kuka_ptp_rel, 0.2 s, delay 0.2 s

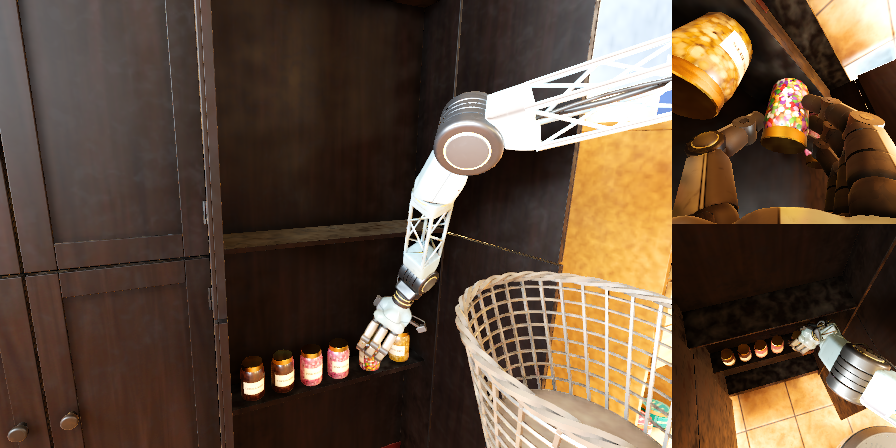R joints 8 100 -35 68 -55 -34 -26, 774 -366 602, 45 -7 -89, 1 100 -7, 56, tips 0 -37 175, 30 31 177, 0 42 178, -30 33 178. Torso joints 702. Camera 507 642 1198, 36 -91 -21, -93 -37 1

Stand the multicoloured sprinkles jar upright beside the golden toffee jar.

PTP_REL {A1 -0.19, A2 -0.31, A3 -0.01, A4 0.53, A5 0.16, A6 -0.14, A7 -0.21}
GRIP(58.7)
SET_thumb({thumb_x 0.0, thumb_y -1.1, thumb_z 0.1})
SET_middle({middle_x 0.0, middle_y 1.1, middle_z 0.0})
SET_ring({ring_x 0.0, ring_y 1.0, ring_z 0.0})
